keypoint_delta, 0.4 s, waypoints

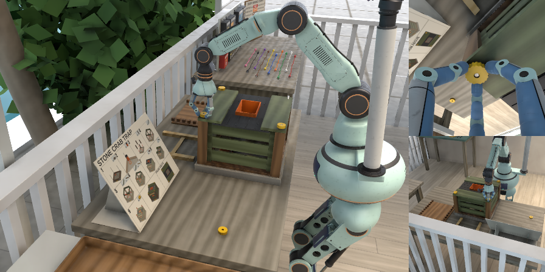R 16 676 1472, 0 100 0, 100 0 2, 28, tips 0 -22 146, 19 11 146, -19 11 146. Base. Camera 951, 1 47 88, 100 -3 0

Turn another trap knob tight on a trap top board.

R498498500504500456496500544t500492501i507504500m493504500 B500500500
